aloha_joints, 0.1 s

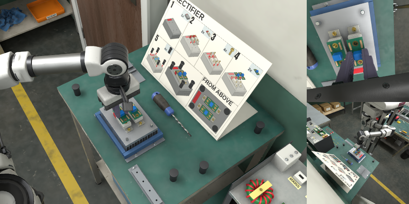R joints -102 102 79 119 74 94 59, 551 266 109, -1 0 -100, -98 -22 1, 17. Torso joints 599. Base. Camera 429 -288 906, 23 55 -80, 93 -38 0
[-1.778, 1.781, 1.380, 2.079, 1.293, 1.638, 1.023, 0.15, 0.599, 0.000, 0.000, 0.000]

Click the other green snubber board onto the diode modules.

[-1.779, 1.777, 1.388, 2.089, 1.309, 1.630, 1.025, 0.08, 0.599, 0.000, 0.000, 0.000]
